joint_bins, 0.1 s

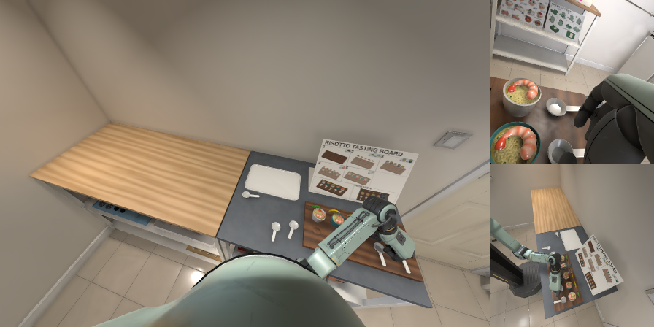R joints 41 24 93 -36 -98 70, 461 -477 66, 13 -10 -99, -49 -87 2, 24, tips 22 26 129, 23 86 130, 8 52 89, -13 48 79. Torso joints 687. Base. Camera 107 21 787, 66 18 -73, 26 -96 0

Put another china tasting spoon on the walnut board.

128 128 128 128 128 128 53 128 128 128 128 128 128 128 128 128 128 128 128 128 128 128 128
